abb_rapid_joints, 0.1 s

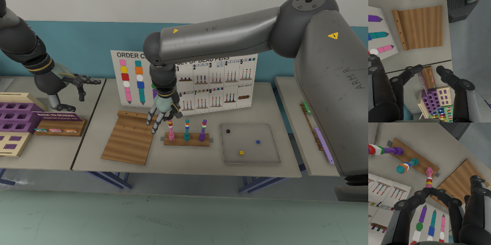R joints 99 -3 -109 86 -71 11 51, 480 78 212, -2 0 -100, -61 79 1, 0, tips 0 -7 145, 23 86 141, 0 6 146, -23 84 142. L joints 132 65 -127 117 -84 15 120, 447 377 334, 0 -1 -100, -95 30 0, 27, tips 0 23 144, 23 -100 131, 0 -22 146, -23 -102 129. Torso joints 850. Base. Head 2 59. Camera 124 5 761, 52 2 -86, 4 -100 0
T_ROB_R: MoveAbsJ [98.8,-2.8,-109.2,85.8,-70.8,10.9,51.1], vmax, fine, tool0;
T_ROB_R: g_MoveTo 0.0;
T_ROB_R: Set_thumb [0.0,-7.5,144.6];
T_ROB_R: Set_index [23.0,86.1,141.4];
T_ROB_R: Set_middle [0.0,5.6,146.3];
T_ROB_R: Set_ring [-23.0,83.5,142.3];
T_ROB_L: MoveAbsJ [131.7,65.4,-126.8,116.9,-84.0,15.3,119.6], vmax, fine, tool0;
T_ROB_L: g_MoveTo 27.1;
T_ROB_L: Set_thumb [0.0,23.1,144.3];
T_ROB_L: Set_index [23.0,-100.2,131.4];
T_ROB_L: Set_middle [0.0,-21.7,146.3];
T_ROB_L: Set_ring [-23.0,-102.4,129.1];
Set_torso [849.5];
Set_base [0.0,0.0,0.0];
Set_head [2.0,58.6];

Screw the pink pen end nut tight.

T_ROB_R: g_MoveTo 21.9;
T_ROB_R: Set_thumb [0.0,-23.5,144.6];
T_ROB_R: Set_index [23.0,98.1,133.4];
T_ROB_R: Set_middle [0.0,21.6,146.3];
T_ROB_R: Set_ring [-23.0,96.5,133.3];
T_ROB_L: g_MoveTo 27.3;
T_ROB_L: Set_thumb [0.0,23.2,144.3];
T_ROB_L: Set_index [23.0,-102.6,129.0];
T_ROB_L: Set_ring [-23.0,-102.5,129.1];
Set_base [0.0,0.1,0.0];
